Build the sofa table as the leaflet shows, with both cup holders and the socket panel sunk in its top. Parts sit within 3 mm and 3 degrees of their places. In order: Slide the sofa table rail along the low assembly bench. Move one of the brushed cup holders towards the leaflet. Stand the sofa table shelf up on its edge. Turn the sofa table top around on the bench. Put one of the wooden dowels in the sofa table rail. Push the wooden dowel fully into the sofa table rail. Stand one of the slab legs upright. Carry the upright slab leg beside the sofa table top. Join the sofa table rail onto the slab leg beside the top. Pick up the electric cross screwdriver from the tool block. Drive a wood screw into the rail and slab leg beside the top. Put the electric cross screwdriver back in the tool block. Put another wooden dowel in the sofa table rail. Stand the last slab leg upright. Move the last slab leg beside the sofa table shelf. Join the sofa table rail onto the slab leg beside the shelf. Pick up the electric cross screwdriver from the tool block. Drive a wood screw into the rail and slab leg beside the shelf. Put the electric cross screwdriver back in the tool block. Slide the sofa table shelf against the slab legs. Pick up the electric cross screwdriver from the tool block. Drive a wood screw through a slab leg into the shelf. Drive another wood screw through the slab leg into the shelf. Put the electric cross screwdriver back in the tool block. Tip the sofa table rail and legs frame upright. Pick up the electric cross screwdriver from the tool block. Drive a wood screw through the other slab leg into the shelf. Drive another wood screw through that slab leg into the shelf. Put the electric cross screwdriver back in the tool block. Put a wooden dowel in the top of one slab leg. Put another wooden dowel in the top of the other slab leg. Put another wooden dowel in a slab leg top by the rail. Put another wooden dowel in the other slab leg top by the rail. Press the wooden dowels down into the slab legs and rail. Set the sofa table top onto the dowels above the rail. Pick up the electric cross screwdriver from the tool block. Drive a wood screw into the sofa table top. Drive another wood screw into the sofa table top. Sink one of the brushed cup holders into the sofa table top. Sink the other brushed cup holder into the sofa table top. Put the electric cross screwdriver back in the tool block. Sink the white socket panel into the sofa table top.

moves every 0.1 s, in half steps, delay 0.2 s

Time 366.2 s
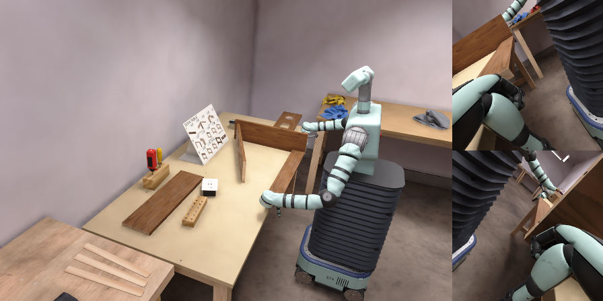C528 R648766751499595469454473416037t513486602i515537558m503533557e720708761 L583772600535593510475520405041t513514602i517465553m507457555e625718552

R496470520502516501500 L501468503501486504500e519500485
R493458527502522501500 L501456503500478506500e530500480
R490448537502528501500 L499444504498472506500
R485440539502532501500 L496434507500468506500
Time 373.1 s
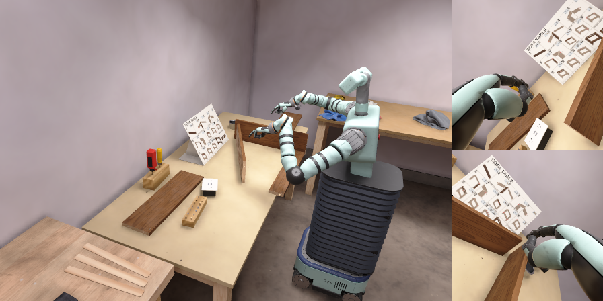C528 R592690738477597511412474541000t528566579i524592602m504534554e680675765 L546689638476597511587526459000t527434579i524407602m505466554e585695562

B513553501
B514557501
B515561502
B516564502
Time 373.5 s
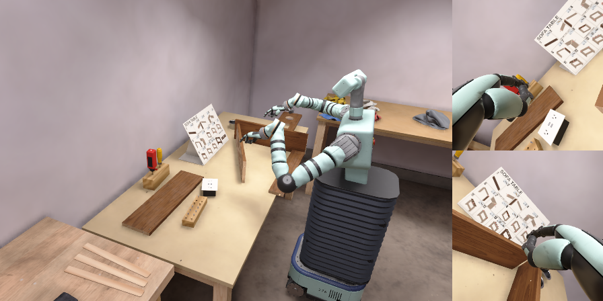C528 R578690721477597511412474540000t528566579i524592602m504534554e666675748 L532689621476597511588526459000t527434579i524407602m505466554e571695545

B516566502
B517567502
B517568501
B517568501
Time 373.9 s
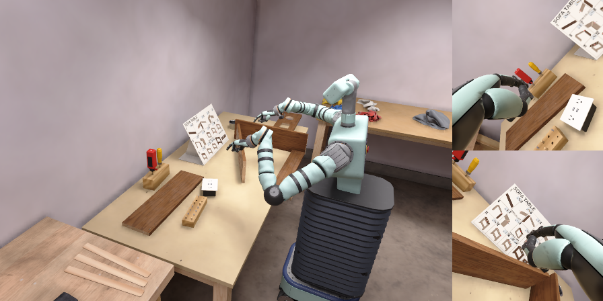C528 R559690697477597511412475540000t528566579i524592602m504534554e647675725 L514689597476597511588526460000t527434579i524407602m505466554e554695522

B517567502
B516565502
B515563501
B515560501
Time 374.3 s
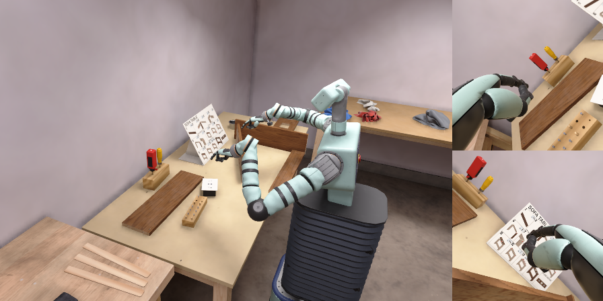C528 R539690672477597511412474539000t528566579i524592602m504534554e627675701 L494689571476597511588526460000t527434579i524407602m505466554e534695496

B514555502
B513551502
B512547501
B510541501
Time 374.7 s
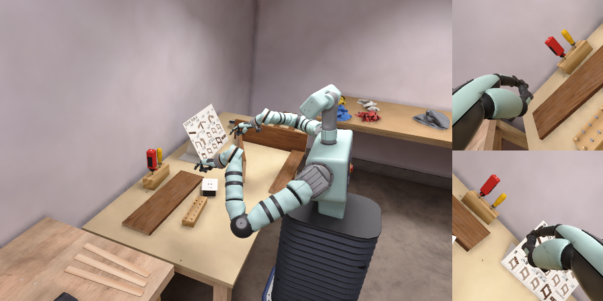C528 R521690649477597511411474539000t528566579i524592602m504534554e610675679 L477690548476597511588526461000t527434579i524407602m505466554e518695474

B508535501
B507528500
B506522500
L504496506 B504515501
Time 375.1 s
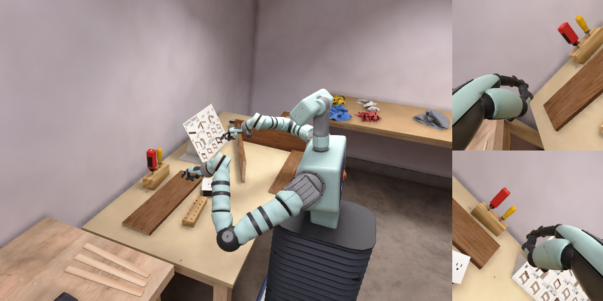C528 R509690633477597511411475539000t528566579i524592602m504534554e598675663 L465690532476597511588526461000t527434579i524407602m505466554e506695458

B502507500
hold
hold
hold
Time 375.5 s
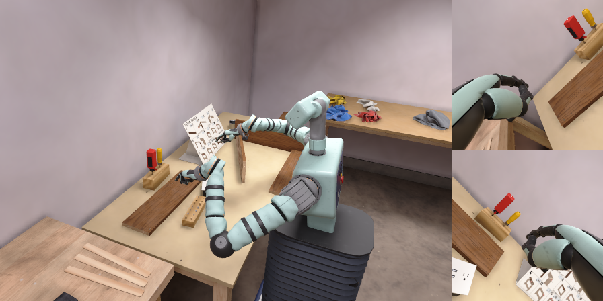C528 R504690627477597511411475539000t528566579i524592602m504534554e593675658 L461690527476597511588526461000t527434579i524407602m505466554e502695453

hold
hold
hold
hold
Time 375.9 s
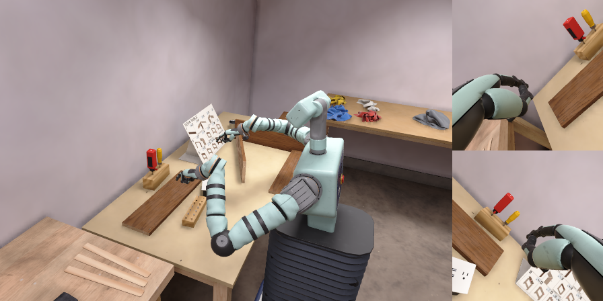C528 R505690628477597510411474539000t528566579i524592602m504534554e593675658 L461689528476597510588526461000t527434579i524407602m505466554e502695453

hold
R502502501 L503502499
R500514500e495514503 L500516500e492502491
R501530498e491526508 L500530500e482506484
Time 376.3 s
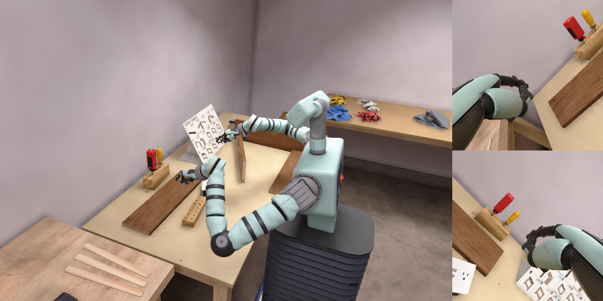C528 R505690628477597510411474539000t528566579i524592602m504534554e593675658 L461689527476597511588526461000t527434579i524407602m505466554e502695453

R498544499499500497500e490538511 L498544499499500497500e480518485
R498552499e491540510 L498550499e482524484
R500550500e494542511 L501550498e485526482
R503540499e493540510 L503540499e483524488
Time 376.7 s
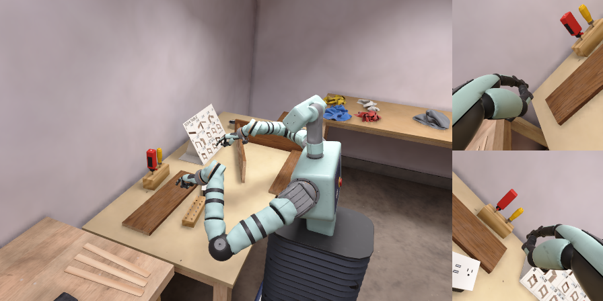C528 R504697628478597510411476539000t528566579i524592602m504534554e592680659 L461697528477597510588525461000t527434579i524407602m505466554e499697450

R504534499e491534510 L503534499e482522492
R503534499e490534511 L503534499e482522492
R503536499e488536511 L503534499e480520491
R503536499e488536511 L503536499e480518491
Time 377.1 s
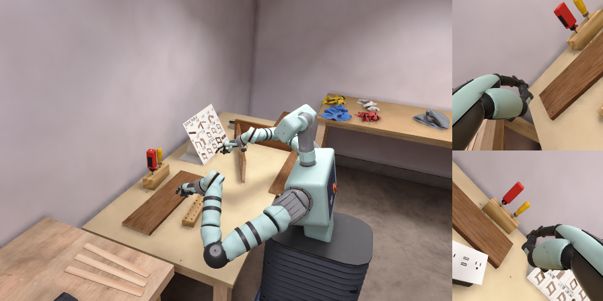C528 R504708628478597510411476539000t528566579i524592602m504534554e591688662 L461708528477597510589525461000t527434579i524407602m505466554e496703446

R503532499e488532511 L503534499e480514491
R503528499e490526511 L503528499e480506489
R505520497e490520511 L505518497e480498491
R505504497501500503500e493508508 L507504498501500503500e486488491
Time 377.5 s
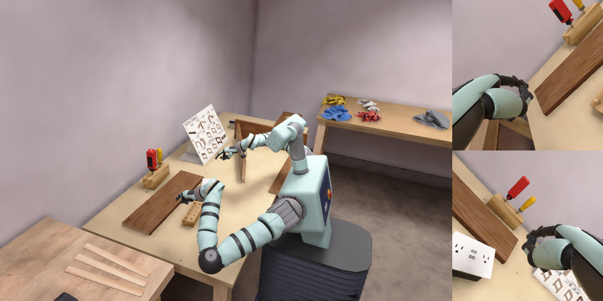C528 R504717628478597510411476539000t528566579i524592602m504534554e589696664 L461717528477597510589525461000t527434579i524407602m505466554e492706444

R505494497 L504494499e496484494
R505492497
hold
hold
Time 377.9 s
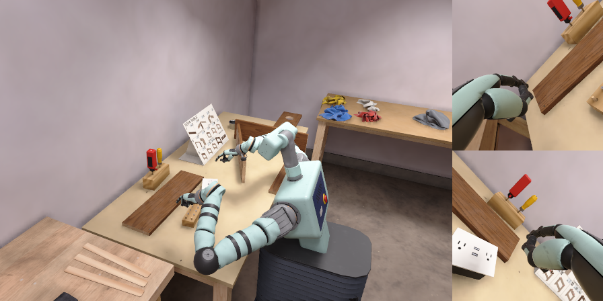C528 R504719628477597511411474539000t528566579i524592602m504534554e588697666 L461719528476596510588526461000t527434579i524407602m505466554e489703442

hold
R494502504 L491502501
R491504508499500497500 L480504502503500499500
R487508513497500497500 L465510505503502497500
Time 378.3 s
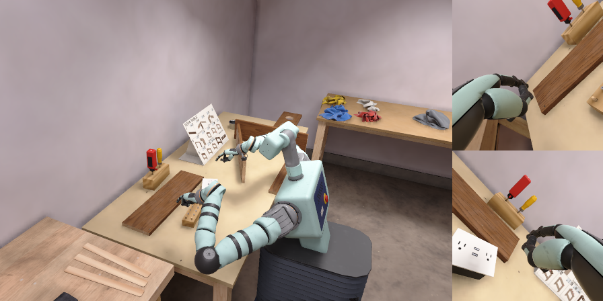C528 R505719628477597511411474539000t528566579i524592602m504534554e588697666 L461719527476597510588526461000t527434579i524407602m505466554e489703442

R479512520495500496500 L449514509503502497500
R468516527496500494500 L433520512505502497500
R462520534494500492500 L420524514508502496500
R459522537494500492500 L412526513508502496500
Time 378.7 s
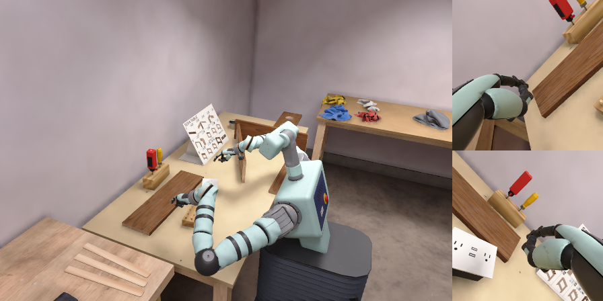C528 R501721631479597508411478539000t528566579i524592602m504534554e588699666 L453722529478597512588525461000t527434579i524407602m505466554e489707443

R455522540494500492500 L408528512508502496500
R452522543492502491500 L408530512508502496500
R450526545492502491500 L408532510508502496500
R445530547492500491500 L412536507509502497500
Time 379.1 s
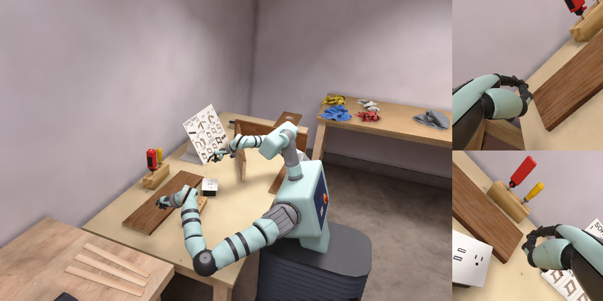C528 R492727639486599503409486540000t528566579i524592602m504534554e583703665 L434728532483597517589523460000t527434579i524407602m505466554e487714449

R441530552492500491500 L415538502510502495500
R438532556490502491500 L419538497510502495500
R435532557490502491500 L426540495510502495500
R435532557491500489500 L435540492511502493500
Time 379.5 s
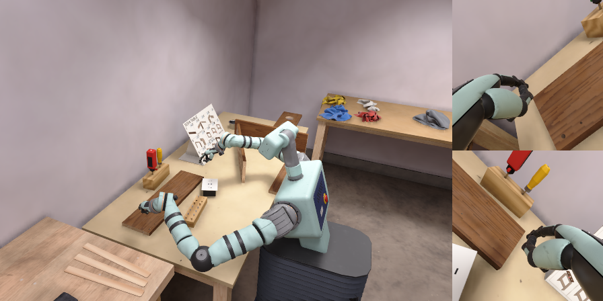C528 R481733649494600497409495541000t528566579i524592602m504534554e573708662 L416735534488597523589521460000t527434579i524407602m505466554e484719458

R438532556493500489500 L445540488511502493500
R447526548494502492500 L458534486509502497500
R459520537496502494500 L468524488507502498500
R471512524497500497500 L480516489505500497500
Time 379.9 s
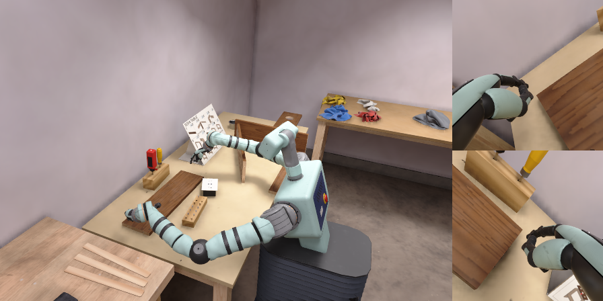C528 R465742663504599488409509541000t528566579i524592602m504534554e557709653 L399746533496595531590517459000t527434579i524407602m505466554e482720468

R482508515 L491510495503500499500
R494502506502502501500
hold
hold
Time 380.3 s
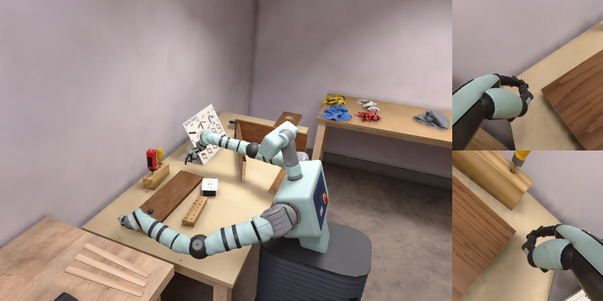C528 R457746670508598484410514541000t528566579i524592602m504534554e545706644 L393751531499594535589517458000t527434579i524407602m505466554e481720474

hold
hold
hold
R506496496
L505494497
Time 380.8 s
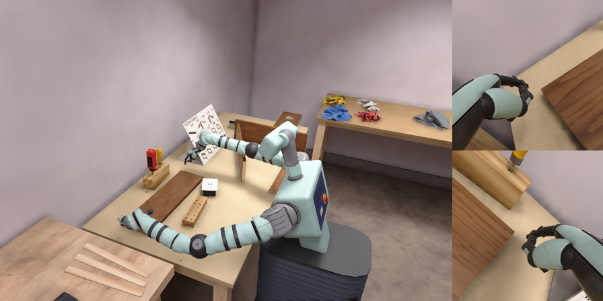C528 R457746670508598485410514542000t528566579i524592602m504534554e544705643 L393751531498594535589517459000t527434579i524407602m505466554e481720474

hold
hold
hold
R506504496 L504504501
R506512494 L506512502
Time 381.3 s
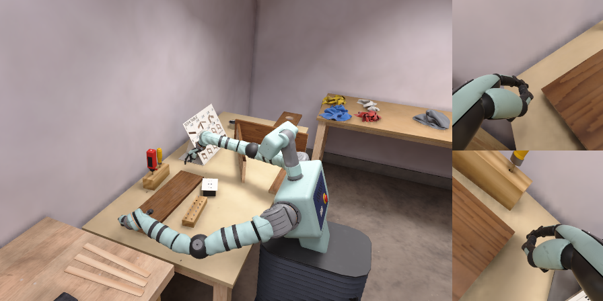C528 R457746670508598485410514542000t528566579i524592602m504534554e545706644 L393751531498594535589517459000t527434579i524407602m505466554e481720473

R504524493 L507524504
R502532492 L506534506
R503536490 L508536507
R502534486 L510532509
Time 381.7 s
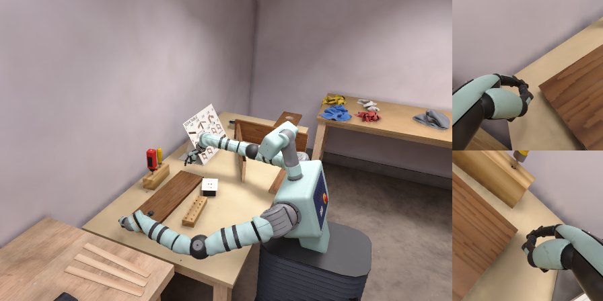C528 R457749669508598485410514542000t528566579i524592602m504534554e545708644 L393754531498594535589517459000t527434579i524407602m505466554e481722474

R501522484500498500500 L511522512
R500510481 L512510514
R498502480 L513500517
R496500480 L512498516
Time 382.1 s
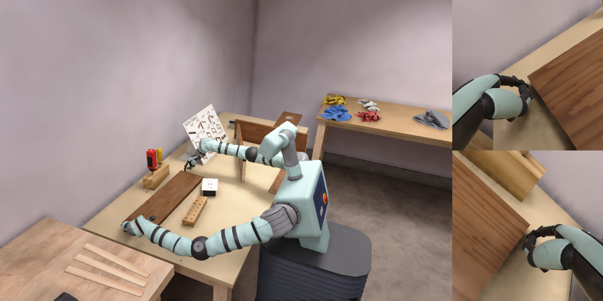C528 R456758667508598485410514541000t528566579i524592602m504534554e545711642 L394763534498594535589517459000t527434579i524407602m505466554e482725476

R495498484 L510498516
R496498486i502500500 L508498513
R499498489i505500500 Li506502500
Ri507501500 Li507502500
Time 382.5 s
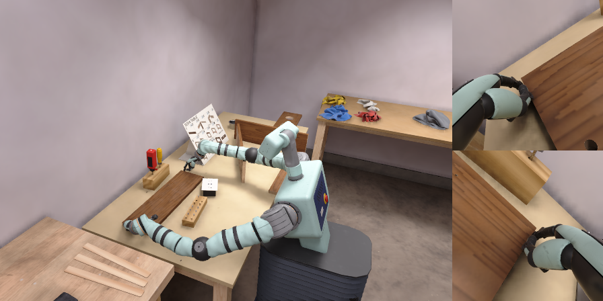C528 R455758664508599485410514542000t528566579i519592602m504534554e544712641 L396763536498594535590517460000t527434579i519406602m505466554e483726476

Ri509500500 Lt501501501i508502501
Ri510500499 Li509503501
R501496492 L506496508
R501490492i511500499 L508490509i510503501
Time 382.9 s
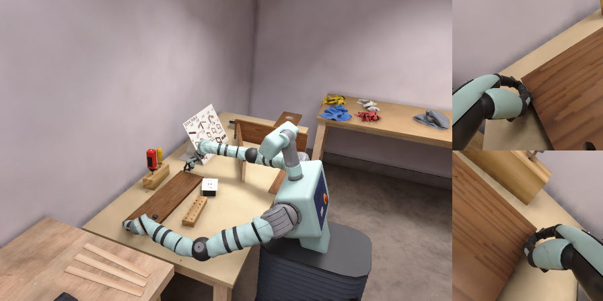C528 R455758663508599485411514543000t528566579i518592602m504534554e544712641 L396763537498594535590517460000t527434579i519407601m505466554e483726476

R503482490499496502500i511499500 L510480509499504497500t500501501i510503501
R506466489i511499500 L513464506497504497500i511503501
R508452488499496504500i511499500 L517448506497504495500i512502500
R511440485500494506500i512499500 L523434501498504493500
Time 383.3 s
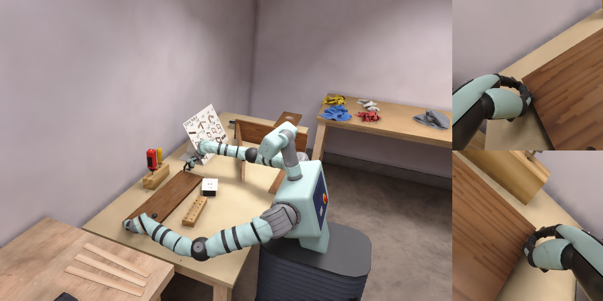C528 R455757664508599486411514543000t528566579i520592602m504534554e545712642 L396761537499594534591515461000t528435580i519408602m505466554e482725476

R514434482502494507500i512499500 L528428498498506493500t500500499i513503500
R519432479500494506500 L532428498496506492500
R524434478500492506500i512501499 L537428497497506491500i513504501
R529438476499492508500 L542432495497506491500i514504501
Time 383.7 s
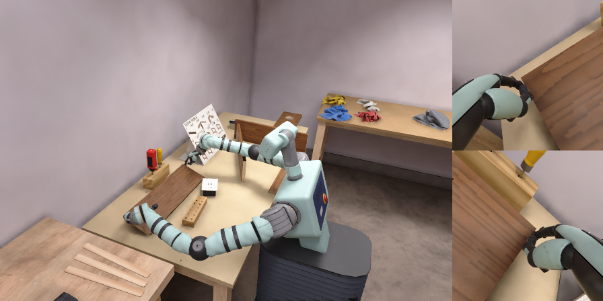C528 R458745663505599487411510544000t528566579i521591602m504534554e549710647 L400748535504595532592510461000t528435579i520407601m505466554e481721472

R534444473499492508500i513502499 L547438490499506491500i514505500
R538452472502492513500i513502499e541494530 L554448488499506496500i515504500
R543460470505492516500 L558458489501506503500i513505500
R546470469506492521500i514501498 L559470487507506511500i514506501
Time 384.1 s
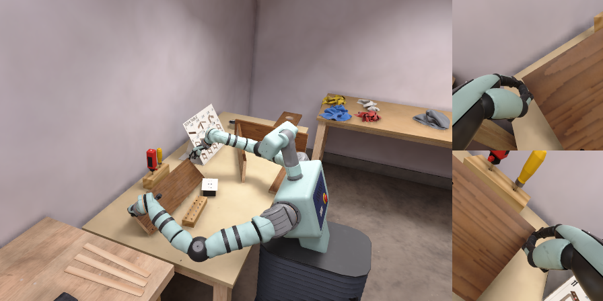C528 R465734660500599490410505543000t528566579i521592602m504534554e557708653 L408735531509595530593503463000t528435579i521407602m505466554e481715465

R546480469508490526500i514501498 L557482487509508518500
R545492471511492531500i515501498 L556496489512508523500i514506501
R541502471511492531500i515501498 L553504492512508527500i514506501
R535506471510490528500i516501497 L546510494511508525500i514507501
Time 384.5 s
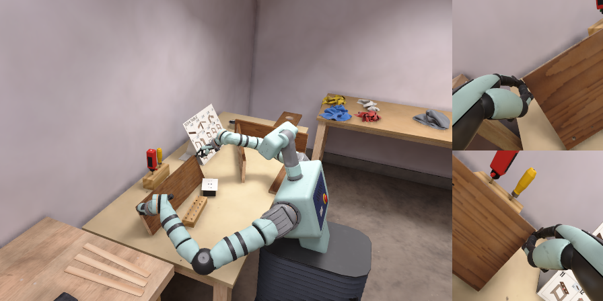C528 R474730656484599497410486542000t528566579i521592602m504534554e572709661 L418731527498594534592515464000t528435579i522407602m505466554e486716451

R527508475507492523500 L537510497510510520500i515508501
R519506479506492514500i516498498 L527510502506510514500
R510502482505490510500i516497499 L522508505501508509500i514510501
R505500485i516496500 L517504507501508504500
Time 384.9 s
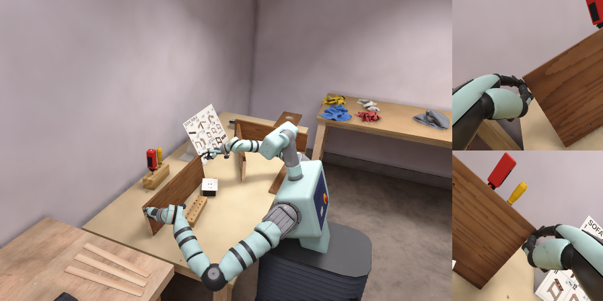C528 R481732653465594505415466540000t528566579i521595600m504534554e586713664 L425732524481589542588535467000t528435579i523405601m505466554e495723440

Ri517496500 L510502509499510502500i514511502
Ri517494501 Li514511502
Ri518496500 L509502511
Ri518495500 Li514512502
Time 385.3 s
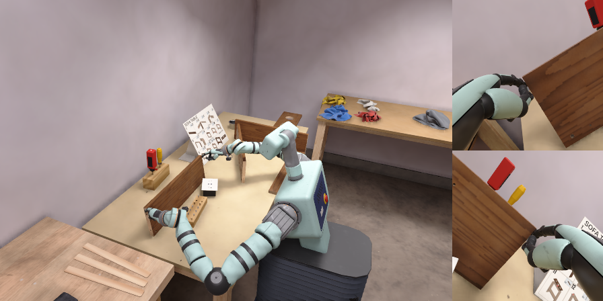C528 R482732653462592505416463540000t528566579i521596600m504534554e589715664 L426733523477587543586538467000t528435579i524404600m505466554e498725438

R503498484i518493500 L514502509i514513502
R508498482 L518502508
R513500479i518491501 L523504505
R518500478 L528506503i514515503
R515502480i519491501 L526506504i513516504
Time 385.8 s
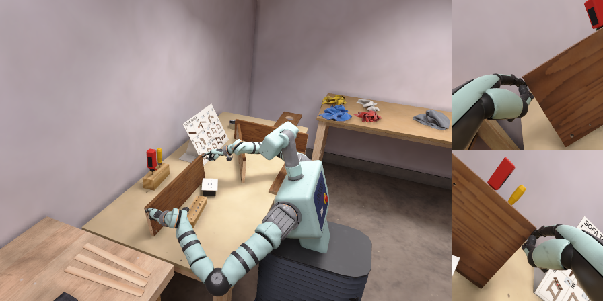C528 R484732652462592506416463540000t528566579i522596600m504534554e590715664 L427733523477587543586539468000t528435579i524404600m505466554e498725437

R510502482i519490501 L519506506i513517504
Ri519489501 L513504511i514515503
Ri519488502 Li513516503
Ri519488502 Li513517504
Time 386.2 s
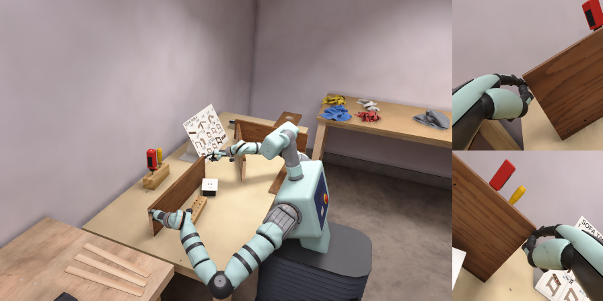C528 R487733651461592506417462540000t528566579i522596600m504534554e593714665 L431733521477587544586539468000t528435579i524405601m505466554e501725435

Ri519487502
R498502487 Li512518504
Ri519488501 L507506511i512518503
R499504489 L506506508
R500504494i519488501 L504506506
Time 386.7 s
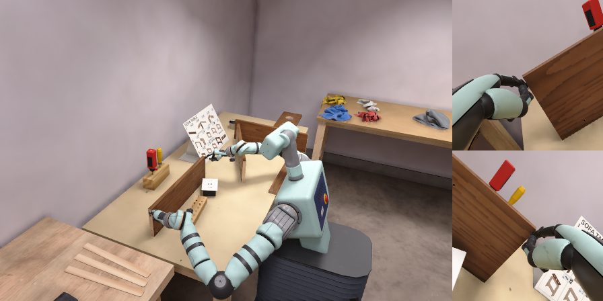C528 R487732651461592506417462540000t528566579i522595601m504534554e593714665 L431733521477587544586539468000t528435579i524406602m505466554e501725435

R499506496i518487501 L504506506
R500506494501492496500 L504506506
R501506492 L506506506i510513502
L506506506i510512501
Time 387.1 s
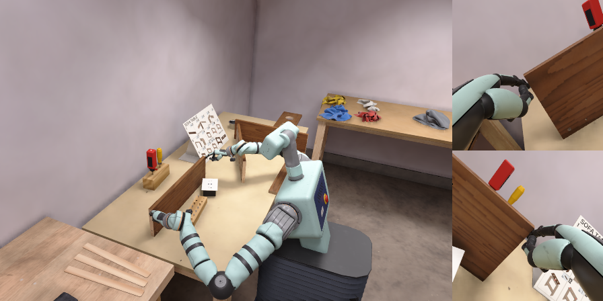C528 R488733652460592506417461540000t528566579i526593602m504534554e594714665 L431733520477587544586539467000t528435579i527410603m505466554e501725434

Ri512490501 Li508510501
R497502489i511491501
Li507508501
Ri510494500 Li507507501
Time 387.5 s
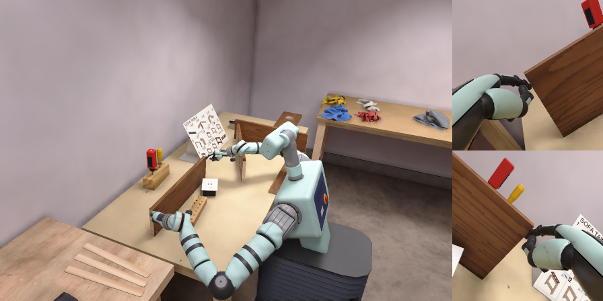C528 R488733652461592506417462540000t528566579i528589603m504534554e595714665 L431734519478587543586539467000t528435579i528413603m505466554e501725434

Li506506501
R501500492i510496500 L506500506
R502500494i510497499 L503500503i506504500
R501500496i509497499 L503500499i506503500
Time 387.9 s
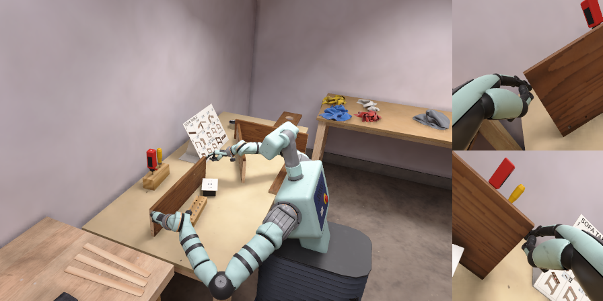C528 R488733652461592506416462539000t528566579i528588603m504534554e595714665 L431734520478587543586538466000t528435579i527415604m505466554e501725434

R503500499i508498499 L501500496i505502500
R505496504i507498500 L500496494i504501500
R508488509i505498500 L498488487i502499500
R508474513i503500500 L495474482
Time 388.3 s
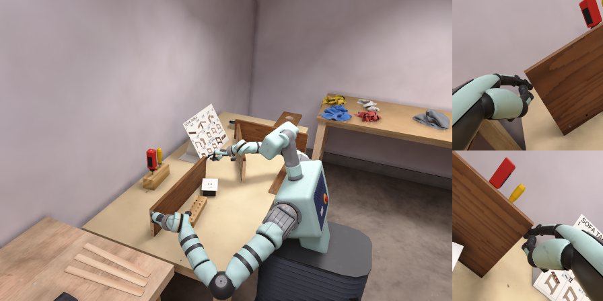C528 R489733653461592505416462538000t528566579i531588602m504534554e595713665 L430734519479588543586538465000t528435579i530415604m505466554e501724433

R508444513i499503499 L495446484i496494498
R508422509i492505499 L497422489i493494498
R504428506i490505500 L500428494
R503446503 L501446496
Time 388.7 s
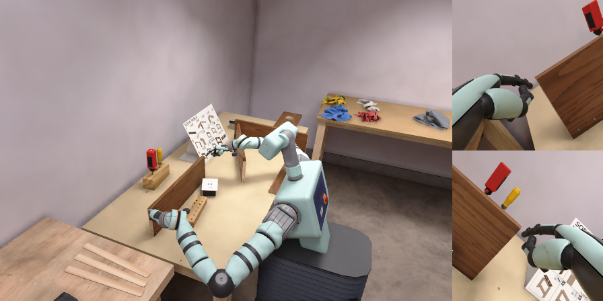C528 R490725656462592505415463537000t528566579i534588602m504534554e597708666 L429726516479588543585538464000t528435579i529412603m505466554e501718431

R502468501i496501500 L501470498i498499500
L503488499
hold
hold
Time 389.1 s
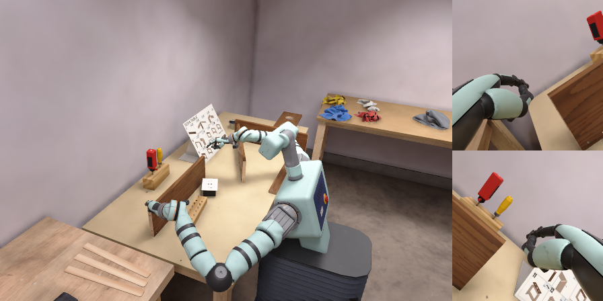C528 R490715656462592505415463536000t528566579i524592602m504534554e597701667 L429716515479588543585538464000t528435579i524408602m505466554e499711431

hold
hold
R500498500
R499498502 L500500500
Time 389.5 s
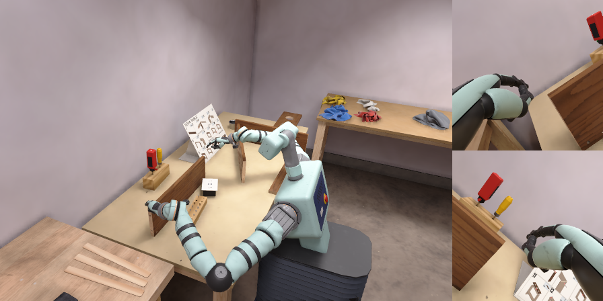C528 R490715656462592505415463536000t528566579i524592602m504534554e597701667 L429716515479588543585538464000t528435579i524408602m505466554e499711430

hold
hold
R503498499 L503496499
hold
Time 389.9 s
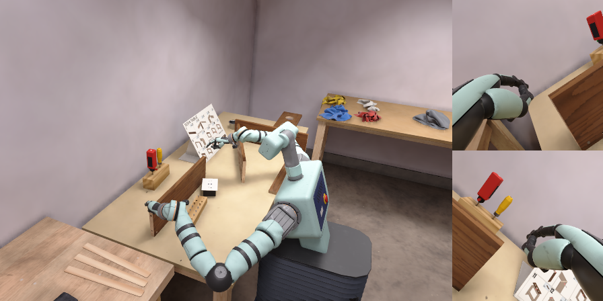C528 R490716657462592505415463537000t528566579i524592602m504534554e596701667 L429717515479588543585538463000t528435579i524408602m505466554e499711431

hold
Rt500498502
Rt499485514i498499501m500499512
Rt494459526i496498502m500510535
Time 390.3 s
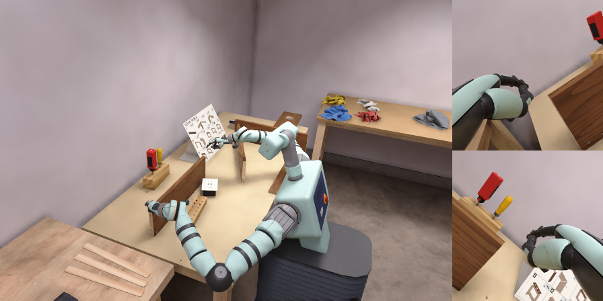C528 R490716657462592505415463536000t528566579i524592602m504534554e596701667 L429717515479588543585538464000t528435579i524408602m505466554e499711431

Rt490438523i494497502m499540548
Rt488442510m499549536
Rt490459498m499542515
Rm500524501
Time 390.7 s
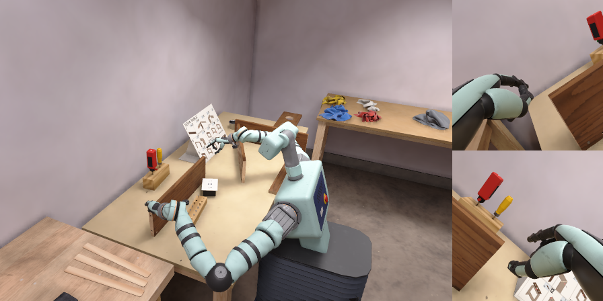C528 R490716657462592505415463536041t521519607i519591604m504554599e596701667 L429717515479588543585538464000t528435579i524408602m505466554e499711431

Rt497491498m500512500
Rm500506500
R503494499 L503494499
R504478499e497488497 L505478497e501468498
